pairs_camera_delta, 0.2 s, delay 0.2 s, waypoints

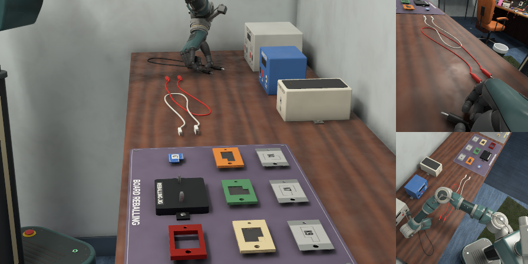R 21 -196 2015, 33 94 4, -66 26 -71, 9, tips 17 30 106, 18 64 107, 6 43 74, -10 40 66, -21 39 60. Base. Camera 536, 0 -94 -35

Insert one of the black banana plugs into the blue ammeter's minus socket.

position x=+2 y=+11 z=+2 rotation rx=+0.0 ry=+1.8 rz=+0.8 grip=+1 thumb thumb_x=+0 thumb_y=+0 thumb_z=+0 index index_x=+0 index_y=+0 index_z=+0 middle middle_x=+0 middle_y=+0 middle_z=+0 ring ring_x=+0 ring_y=+0 ring_z=+0 little little_x=+0 little_y=+0 little_z=+0 | base forward=+0 left=+0 turn_left=+0.0
